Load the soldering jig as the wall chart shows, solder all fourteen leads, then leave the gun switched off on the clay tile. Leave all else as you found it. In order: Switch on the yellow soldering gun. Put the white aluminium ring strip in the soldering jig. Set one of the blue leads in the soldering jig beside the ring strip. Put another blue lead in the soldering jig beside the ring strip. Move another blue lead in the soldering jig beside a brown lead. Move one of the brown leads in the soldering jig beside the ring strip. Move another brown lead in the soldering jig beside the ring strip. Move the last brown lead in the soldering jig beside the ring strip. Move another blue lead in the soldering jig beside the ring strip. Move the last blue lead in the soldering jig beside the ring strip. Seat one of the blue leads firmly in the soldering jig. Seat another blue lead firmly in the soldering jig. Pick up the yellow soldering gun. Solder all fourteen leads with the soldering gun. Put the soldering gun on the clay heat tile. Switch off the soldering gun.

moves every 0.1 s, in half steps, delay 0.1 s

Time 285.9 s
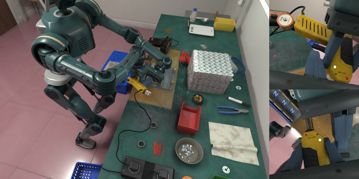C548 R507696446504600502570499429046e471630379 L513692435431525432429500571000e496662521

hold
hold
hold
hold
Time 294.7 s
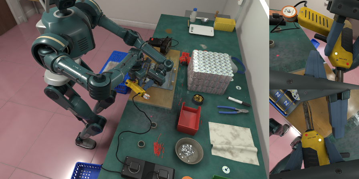C548 R504694439504600502570499429046e467629373 L515695432431525432429499571000e495661513

hold
hold
hold
hold
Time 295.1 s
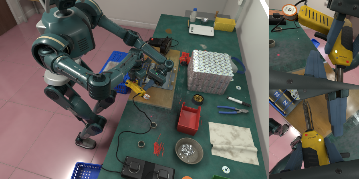C548 R505694439504600502570499429046e467629373 L516695432431525432429499571000e495661512

hold
hold
hold
hold
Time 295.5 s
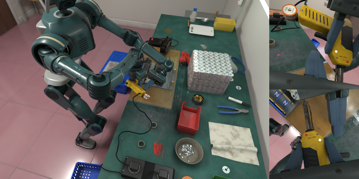C548 R505694439504600502570499429046e467629373 L516695432431525432429499571000e495661512

L500500500
hold
hold
hold
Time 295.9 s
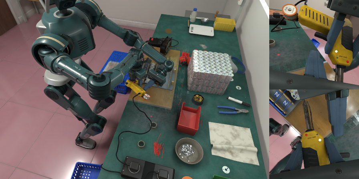C548 R505694439504600502570499429046e467629373 L516695432431525432429499571000e495661512

hold
hold
hold
hold
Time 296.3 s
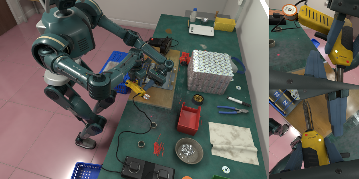C548 R505694439504600502570499429046e467629373 L516695432431525432429499571000e495661512

hold
hold
hold
hold
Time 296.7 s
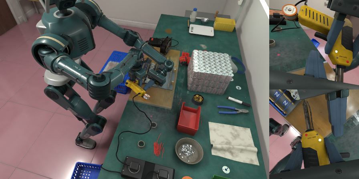C548 R505694439504600502570499429046e467629373 L516695432431525432429499571000e495661512

hold
hold
hold
hold
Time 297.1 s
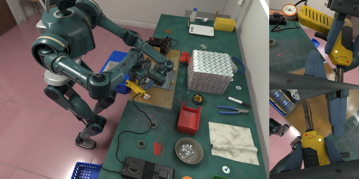C548 R505694439504600502570499429046e467629373 L516695432431525432429499571000e495661512

hold
hold
hold
hold
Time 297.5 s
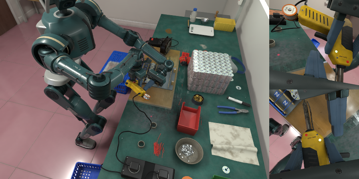C548 R505694439504600502570499429046e467629373 L516695432431525432429499571000e495661512

hold
hold
hold
hold
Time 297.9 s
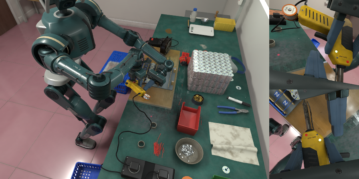C548 R505694439504600502570499429046e467629373 L516695432431525432429499571000e495661512

hold
hold
hold
hold
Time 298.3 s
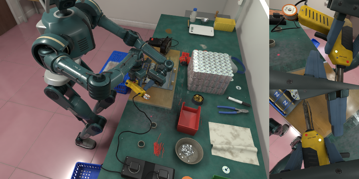C548 R505694439504600502570499429046e467629373 L516695432431525432429499571000e495661512

hold
hold
hold
hold
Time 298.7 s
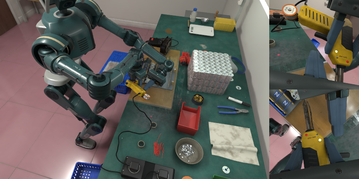C548 R505694439504600502570499429046e467629373 L516695432431525432429499571000e495661512

hold
hold
hold
hold
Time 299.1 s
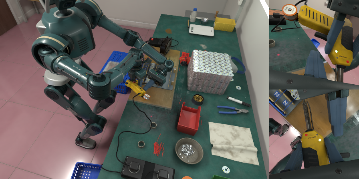C548 R505694439504600502570499429046e467629373 L516695432431525432429499571000e495661512

hold
hold
hold
hold
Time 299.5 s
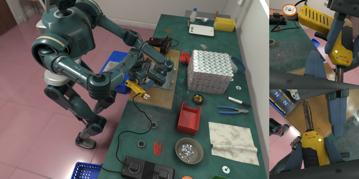C548 R505694439504600502570499429046e467629373 L516695432431525432429499571000e495661512

hold
hold
hold
hold
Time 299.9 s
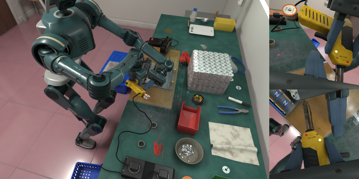C548 R505694439504600502570499429046e467629373 L516695432431525432429499571000e495661512

hold
hold
hold
hold
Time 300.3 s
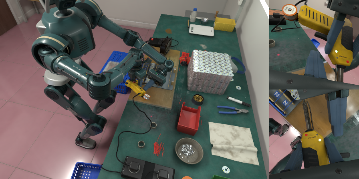C548 R505694439504600502570499429046e467629373 L516695432431525432429499571000e495661512

hold
hold
hold
hold
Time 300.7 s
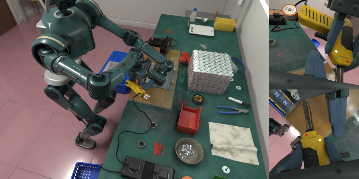C548 R505694439504600502570499429046e467629373 L516695432431525432429499571000e495661512

hold
hold
hold
hold
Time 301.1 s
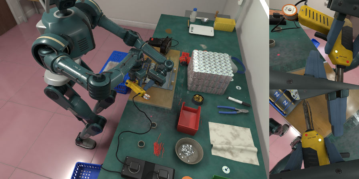C548 R505694439504600502570499429046e467629373 L516695432431525432429499571000e495661512

hold
hold
hold
hold
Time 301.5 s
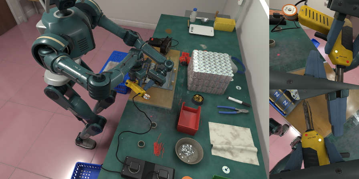C548 R505694439504600502570499429046e467629373 L516695432431525432429499571000e495661512

hold
hold
hold
L483484484
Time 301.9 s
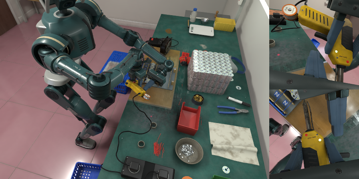C548 R505694439504600502570499429046e467629373 L516695432431525432429499571000e495661512

R500498504 L469468475
R506496524 L480474501
R512496546 L504490538
R515498558 L515500558e507498546
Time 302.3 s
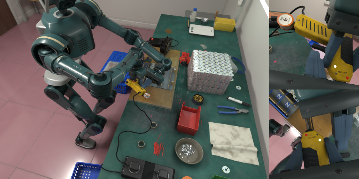C548 R505694442504600502570499429046e468629374 L512691431431526432429500571000e496662517

R515500558 L515502560e508496544
R515502558 L515502558
R515502558 L514502555
R516500556 L508494549
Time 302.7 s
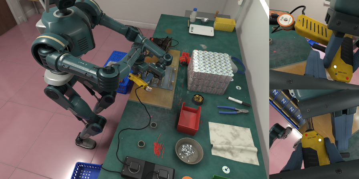C548 R509695454503600502570499429046e475630385 L516691443432525432429500571000e497662527

R516500556 L500488543
R515502558 L504490545
R516504556 L510498549
R509504536 L515508538
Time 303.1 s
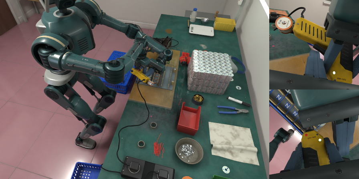C548 R512695466503600501570499428046e479631396 L517690454432526432429500571000e497662536

R503502514 L514514523
L510510508
hold
hold
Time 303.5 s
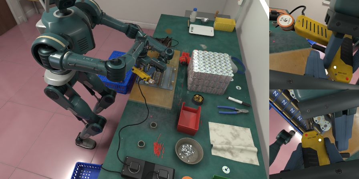C548 R513696469504600502570499429046e480632401 L520692458431525432430500571000e497663537

L500500500
hold
hold
hold
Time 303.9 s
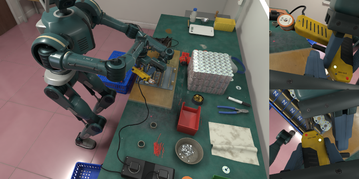C548 R513696469504600502570499429046e480632401 L520692459431525432429500571000e497663537

hold
hold
hold
hold
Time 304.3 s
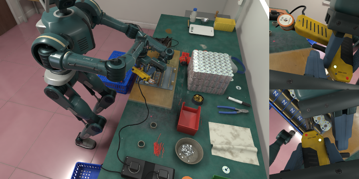C548 R513696469504600502570499429046e480632401 L520692459431525432429500571000e497663537

hold
hold
hold
hold
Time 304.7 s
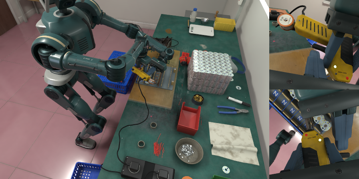C548 R513696469504600502570499429046e480632401 L520692459431525432429500571000e497663537

hold
hold
hold
hold
